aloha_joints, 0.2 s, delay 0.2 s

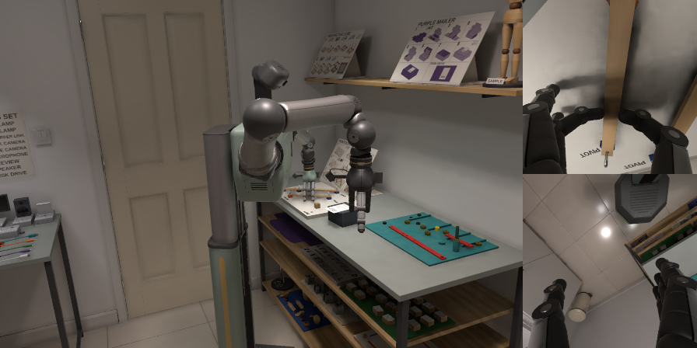R joints 162 61 -142 130 -85 32 55, 378 -346 351, 0 -1 -100, 0 100 -1, 126, tips 0 -75 145, 23 74 147, 0 74 147, -23 74 147. L joints 52 108 -103 79 -40 24 -27, 151 751 39, 7 -6 -100, 10 99 -5, 16, tips 0 20 129, 23 -78 145, 0 -14 131, -23 -78 145. Torso joints 771. Base. Camera 338 -1481 800, -20 94 -27, 98 19 -5
[0.907, 1.890, -1.798, 1.375, -0.694, 0.419, -0.473, 0.13, 0.000, 0.020, 0.129, 0.023, -0.078, 0.145, 0.000, -0.014, 0.131, -0.023, -0.078, 0.145, 2.832, 1.058, -2.471, 2.263, -1.475, 0.562, 0.967, 1.00, 0.000, -0.075, 0.145, 0.023, 0.074, 0.147, 0.000, 0.074, 0.147, -0.023, 0.074, 0.147, 0.771, 0.000, 0.000, 0.000]

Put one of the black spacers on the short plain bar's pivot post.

[0.907, 1.890, -1.798, 1.375, -0.694, 0.420, -0.473, 0.26, 0.000, 0.028, 0.129, 0.023, -0.095, 0.135, 0.000, -0.025, 0.130, -0.023, -0.098, 0.133, 2.832, 1.058, -2.471, 2.263, -1.475, 0.562, 0.968, 1.00, 0.000, -0.075, 0.145, 0.023, 0.074, 0.147, 0.000, 0.074, 0.147, -0.023, 0.074, 0.147, 0.771, 0.000, 0.000, 0.000]
